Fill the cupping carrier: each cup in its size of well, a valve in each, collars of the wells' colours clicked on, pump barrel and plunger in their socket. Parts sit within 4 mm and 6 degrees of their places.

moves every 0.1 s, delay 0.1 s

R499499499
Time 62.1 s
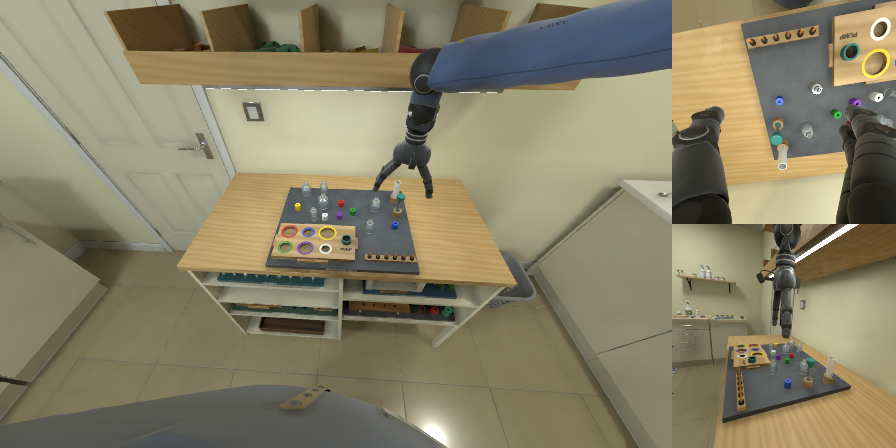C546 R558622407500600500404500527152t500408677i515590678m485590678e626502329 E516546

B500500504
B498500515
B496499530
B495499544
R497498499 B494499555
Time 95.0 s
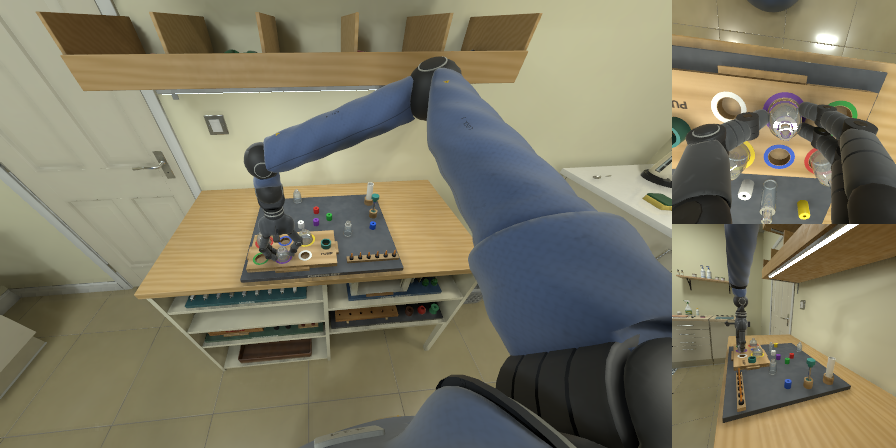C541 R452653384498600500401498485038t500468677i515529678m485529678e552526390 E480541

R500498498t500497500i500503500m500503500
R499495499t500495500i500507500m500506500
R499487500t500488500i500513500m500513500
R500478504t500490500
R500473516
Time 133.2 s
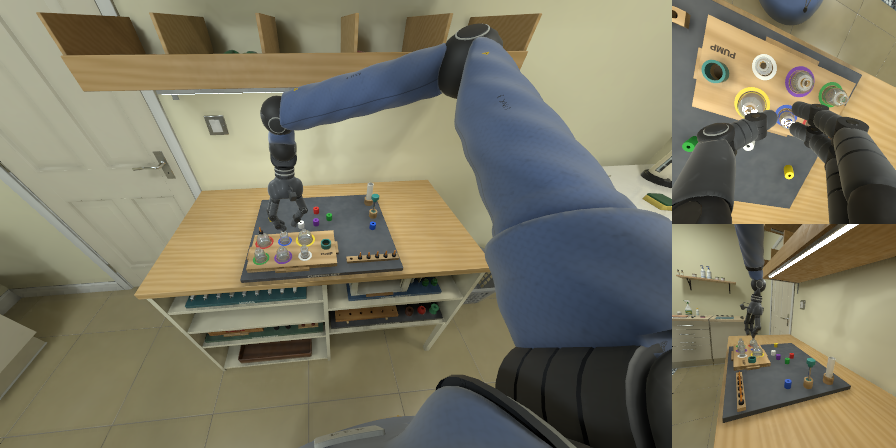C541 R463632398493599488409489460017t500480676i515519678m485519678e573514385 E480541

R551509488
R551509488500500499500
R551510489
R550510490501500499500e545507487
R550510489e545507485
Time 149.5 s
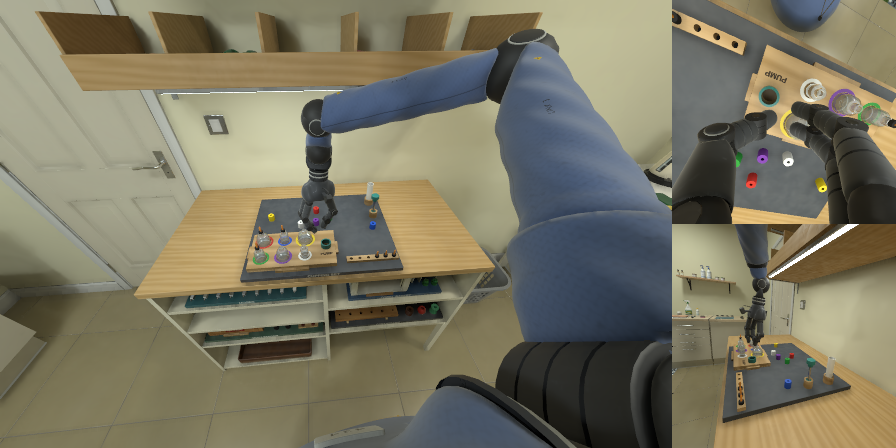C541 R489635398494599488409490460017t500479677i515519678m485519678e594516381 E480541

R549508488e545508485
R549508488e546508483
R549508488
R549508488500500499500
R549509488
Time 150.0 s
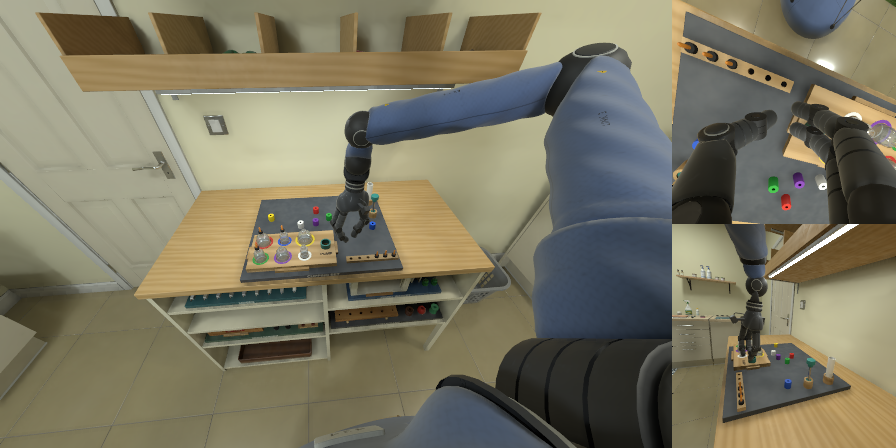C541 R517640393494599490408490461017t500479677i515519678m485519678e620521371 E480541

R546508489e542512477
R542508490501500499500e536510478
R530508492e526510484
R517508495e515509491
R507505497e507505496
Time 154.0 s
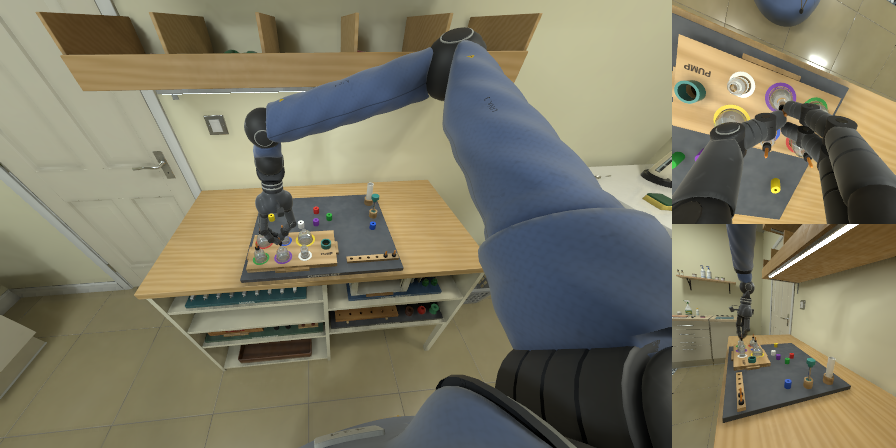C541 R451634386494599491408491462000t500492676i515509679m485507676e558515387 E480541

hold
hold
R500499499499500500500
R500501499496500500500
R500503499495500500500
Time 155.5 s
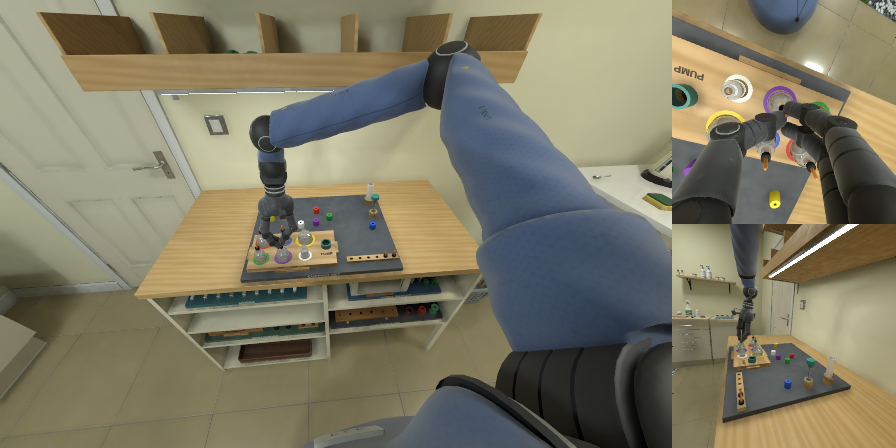C541 R451639386494599484408489462000t500492676i515509679m485507676e558520388 E480541

R499499498t500505498i500491496
R500499498
hold
hold
Rt500504499i500493497
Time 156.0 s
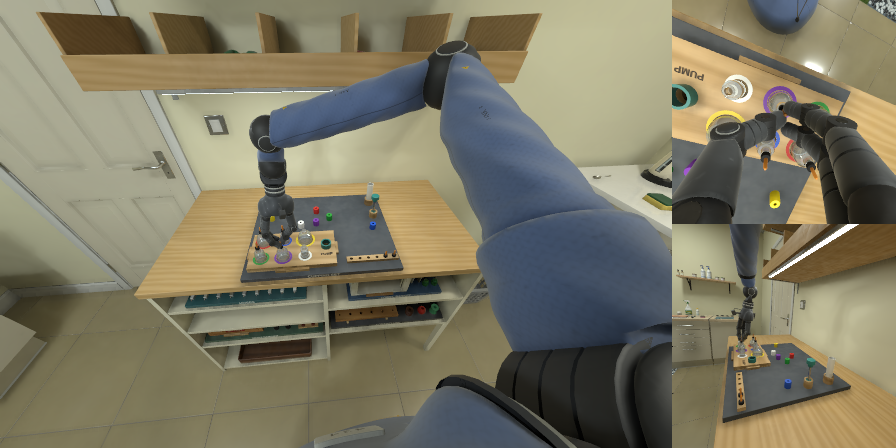C541 R451639386494599484408489462000t500492676i515509678m485507676e558520388 E480541

R499499499500499499500t500502499i500497499m500499500
Rt500499500i500501500m500501500
R499499498500499500500t500498500i500502500m500502500
R499497498t500497500i500503500m500504500
R500495499501499500500t500496500i500504500m500505500
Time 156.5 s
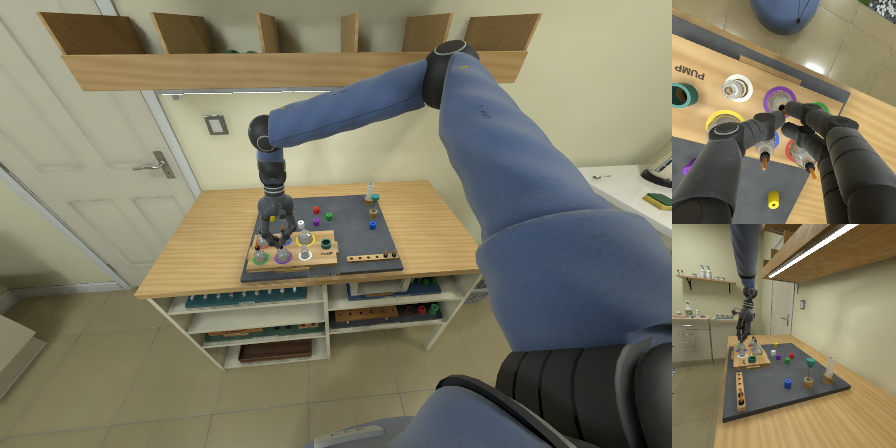C541 R451639386495599484409489461000t500489676i515511679m485508676e558519388 E480541

R502488499t500490500i500509499m500510501
R506480498500500500500
R521479499i500505500m500506501
R538484500m500503501e538492494
R549492500501500500500e546496493
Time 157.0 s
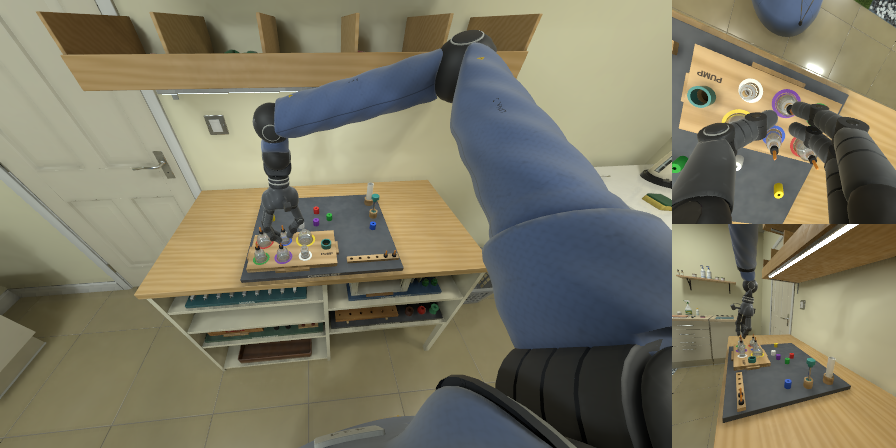C541 R461631387495599485409489460017t500480676i515520678m485518678e569514386 E480541

R552499500e548500492
R551504500501500499500e547503491
R550507500501501499500e547507490
R550509500501500499500e547509489
R551508500501500499500e547509487
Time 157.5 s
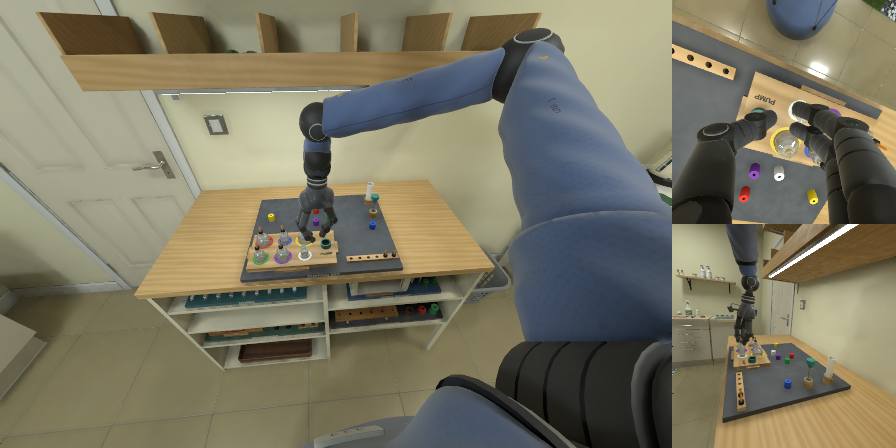C541 R489634387494599487409490460017t500479676i515520678m485519678e595516380 E480541

R552508500501500499500e547510485
R551508500501500500500e546510482
R550508500501500500500e545510480
R550508500e544511479
R551508500502501499500e544513477
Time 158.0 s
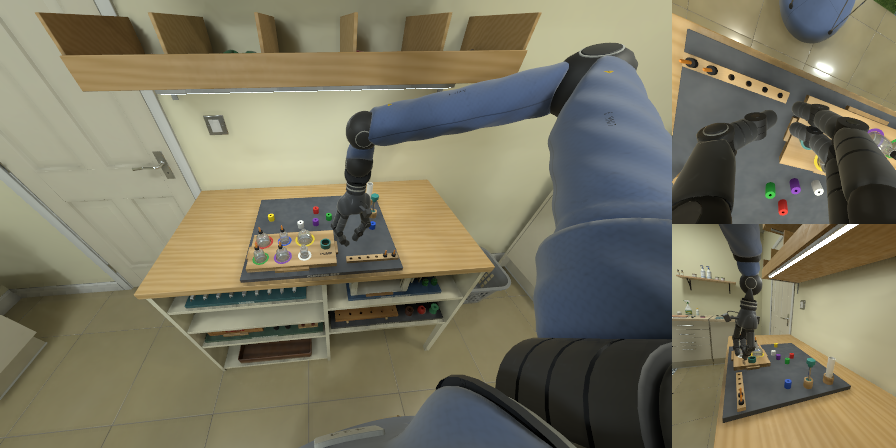C541 R520640388494599489409490461017t500479676i515520678m485519678e621521370 E480541

R551508500e544514475
R548509500501500499500e541514475
R544509500501500499500e534514477
R532508500
R519507499
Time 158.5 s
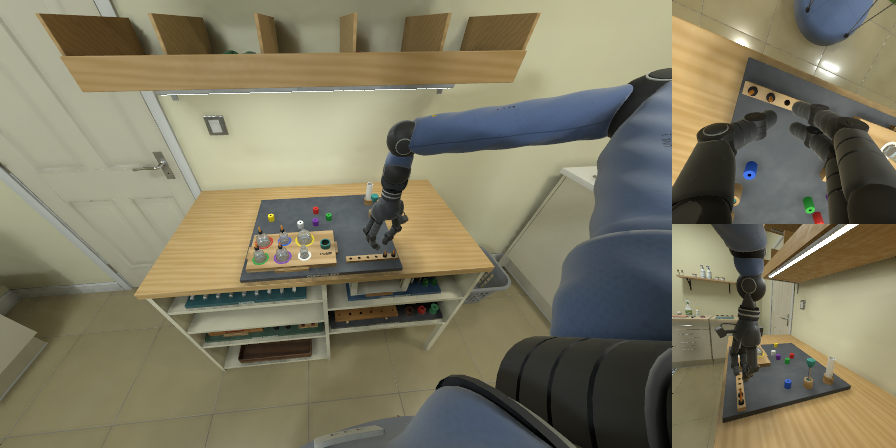C541 R543645389494599491408491461017t500479676i515520678m485519678e641528357 E480541

R508504499
hold
hold
R499509499t500504500i500495500m500496500
R499519499m500495500
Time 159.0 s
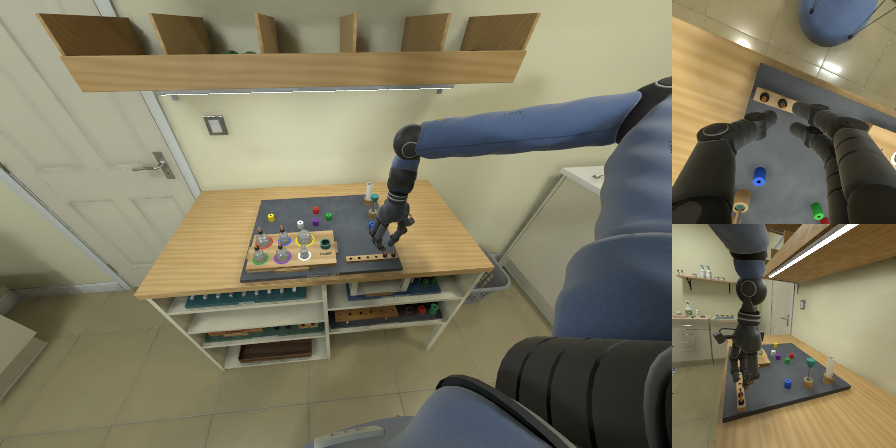C541 R544648390495599491408492461016t500480676i515519678m485518678e643530357 E480541

R499518498t500504500i500494500m500495500
R499511498t500504500i500494500m500495500
R499504499t500504500i500494500m500495500
Rt500504500i500494500m500495500
Rt500504500i500495500m500495500
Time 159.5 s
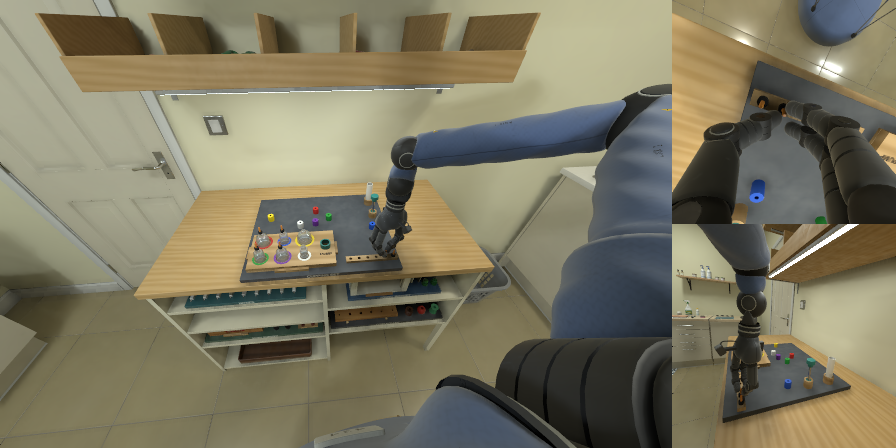C541 R544654389495599491408492461001t500487676i515510679m485510678e642533358 E480541

R499497498t500504500
R498489499t500501499i500497498m500499499e502496498
R495481500t500504498i500495497m500498498e501490498
R481477503t500506497i500493497m500496498
R465478507500500500500
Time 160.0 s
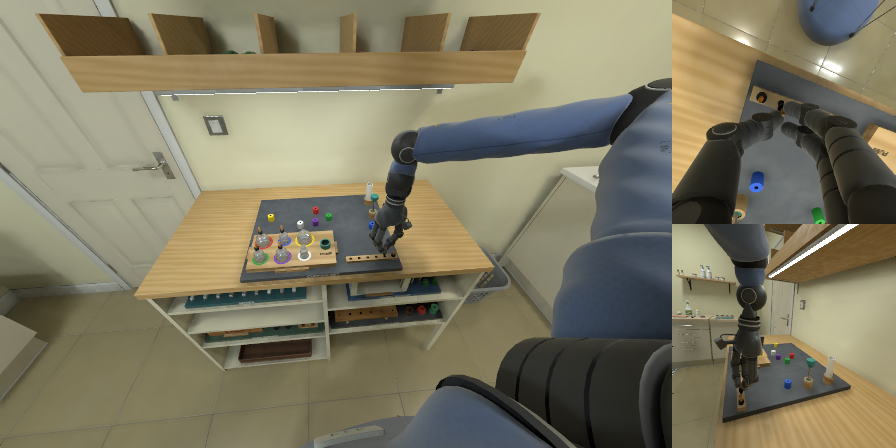C541 R538646391494599491408491461000t500489676i515508678m485505676e639529359 E480541

R455481510t500506497
R452486511i500493497m500498499e460487525
R451488511e458488524
R451489511t500505498e459490522
R452490511e457494521
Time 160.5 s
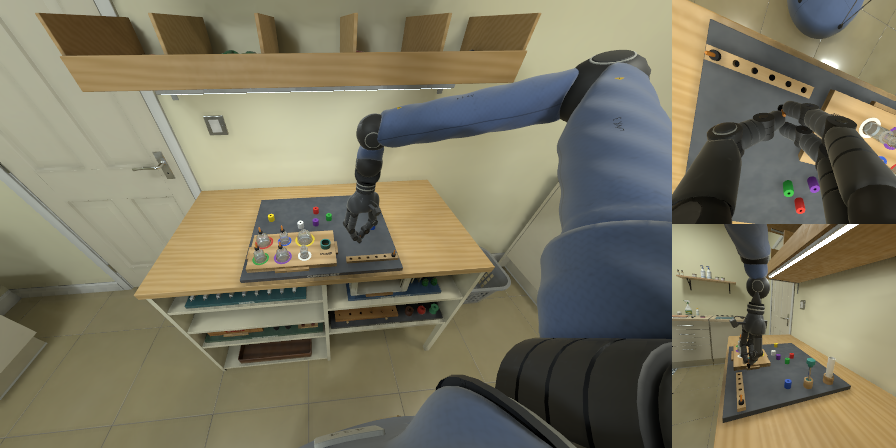C541 R512640397495599491408492461000t500490675i515508678m485504676e617521372 E480541

R451490511e458494519
R451491511e456496518
R451490511e457496516
R450490511e456496514
R451491510e456496512
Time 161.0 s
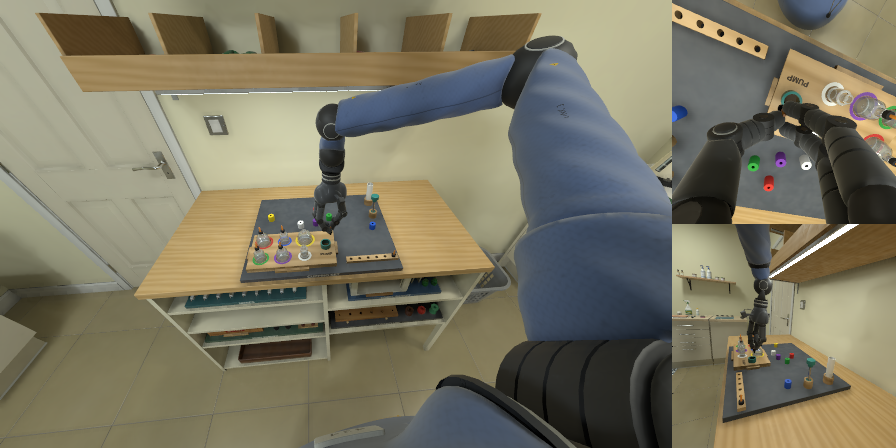C541 R485635404495599491408492461000t500490675i515508678m485504676e591516382 E480541

R454493510
R458494509
R469498506
R481501503
R492501501
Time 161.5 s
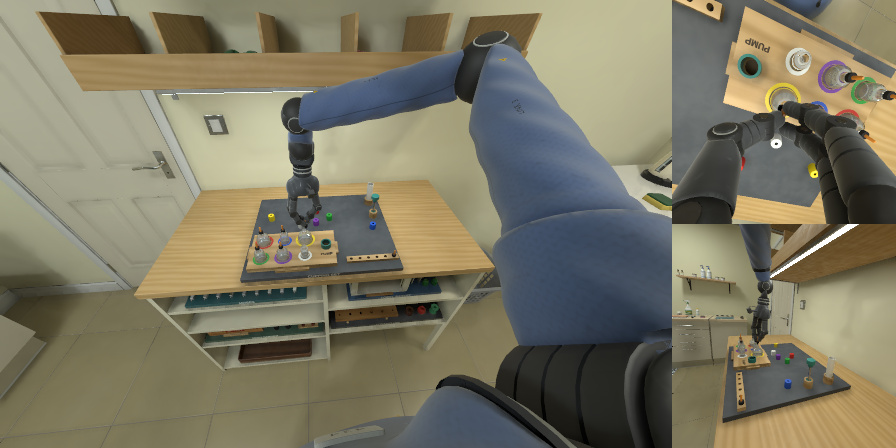C541 R469634408495599491408492461000t500490675i515508678m485504676e573516386 E480541

R498499500
hold
hold
R499500498499500500500
R498502499497500500500
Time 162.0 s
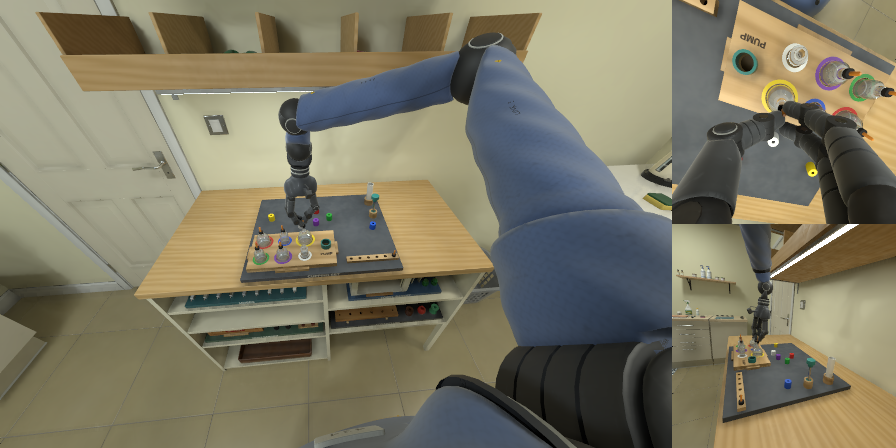C541 R468634408495599490408491461000t500490675i515508678m485504676e572517386 E480541

R498503499496500499500
R499503499496500499500
R499503499
R500504498
R500504498
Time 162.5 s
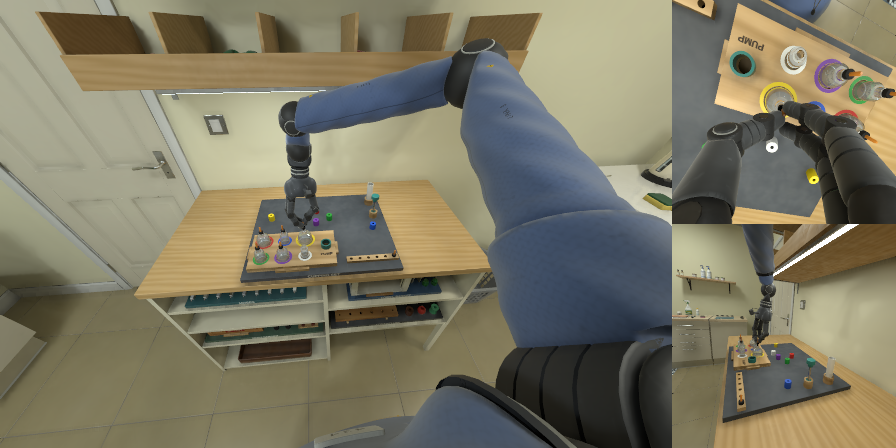C541 R468637408495599485408490462000t500490675i515508678m485504676e570519387 E480541

R499504498
R499504499e495501501
R499504499e496501501
Re498503501
hold
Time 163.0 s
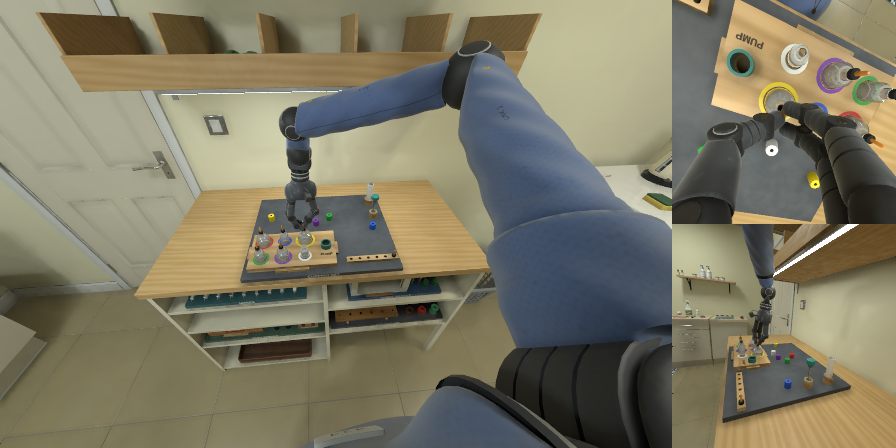C541 R468640408495599485408490461000t500490675i515507678m485504676e569519387 E480541

R500498499
hold
hold
R499499498
hold
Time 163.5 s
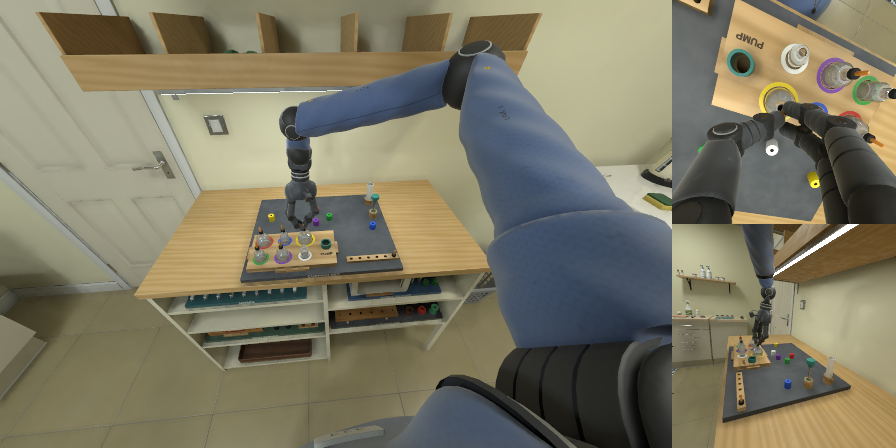C541 R468639408495599485408490462000t500490675i515507678m485504676e570519387 E480541

Ri500493497
Rt500502500i500497499m500499500
R500499498500499499500t500499500i500501500m500501500
Rt500498500i500502500m500502500
Rt500497500i500503500m500503500
R500498499500499500500t500496500i500504500m500504500
